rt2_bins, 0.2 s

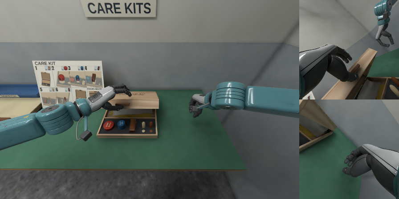R 500 -211 939, 0 0 -100, 100 0 0, 13, tips 15 33 124, 24 60 125, 6 61 125. L 496 106 1024, 51 -51 -69, -49 49 -72, 49, tips 15 -15 124, 24 -79 125, 6 -79 125. Base. Head 0 43. Camera 164 0 1335, 74 0 -68, 0 -100 0

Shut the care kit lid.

0 128 128 128 128 128 128 220 128 128 128 128 128 128 128 128 128 115 127 109 119 120 115 130 128 128 128 128 128 128 128 128 128 128 128 128 128 128
